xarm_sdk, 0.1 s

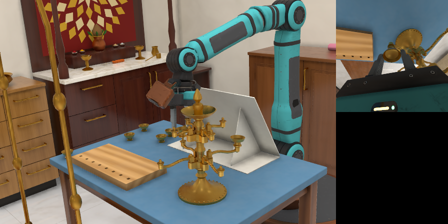R 592 224 182, 13 21 -97, -76 65 4, 47. Base. Camera 1002 1486 642, -27 -92 -29, -95 30 -7
arm.set_servo_cartesian([592.3, 223.9, 181.9, 177.5, 14.4, -131.5])
arm.set_gripper_position(362)
base.move(0.0, 0.0, 0.0)

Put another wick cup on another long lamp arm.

arm.set_servo_cartesian([591.5, 223.3, 172.6, 177.5, 14.4, -131.5])
arm.set_gripper_position(285)
base.move(-0.1, 0.0, 0.0)
